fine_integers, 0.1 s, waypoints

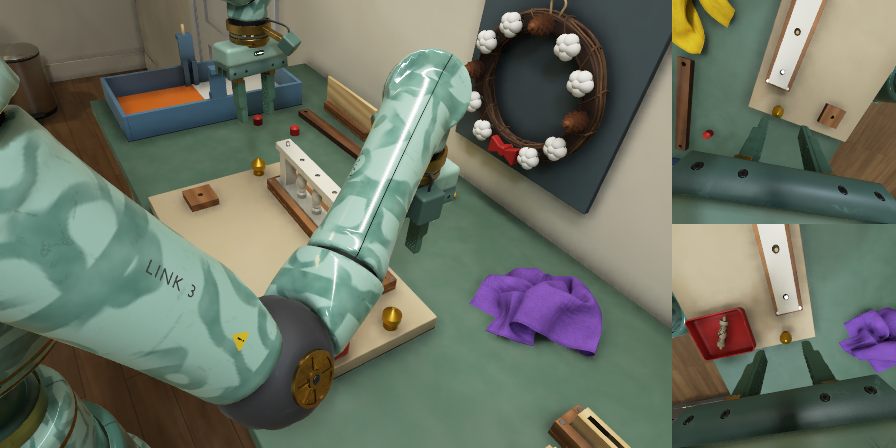R 451 -228 154, 1 2 -100, 98 -20 0, 49. L 521 160 167, 0 -5 -100, -100 5 0, 42. Base. Camera 73 -492 561, 55 54 -63, 73 -68 5
45127,-22791,15397,-24245,-19811,-271,4925,52118,15964,16692,21421,-22501,482,4171,0,0,0

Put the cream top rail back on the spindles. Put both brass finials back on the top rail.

44737,-24022,9064,-24312,-19868,-97,4925,53772,17174,9024,19841,-24390,75,4771,-24,7,-6
